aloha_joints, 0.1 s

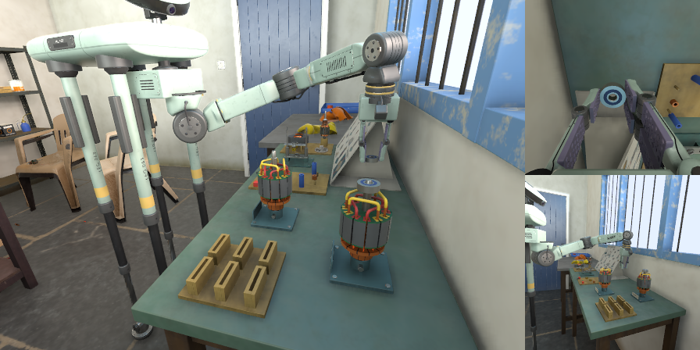R joints -37 108 83 76 78 105 43, 805 -2 128, -1 10 -99, -99 -12 0, 32. Torso joints 585. Base. Camera 822 -716 341, -40 84 -37, 91 41 -5
[-0.648, 1.882, 1.456, 1.320, 1.368, 1.827, 0.749, 0.27, 0.585, 0.000, 0.000, 0.000]

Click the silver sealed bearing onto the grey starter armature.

[-0.635, 1.947, 1.406, 1.339, 1.303, 1.888, 0.691, 0.00, 0.585, 0.000, 0.000, 0.000]
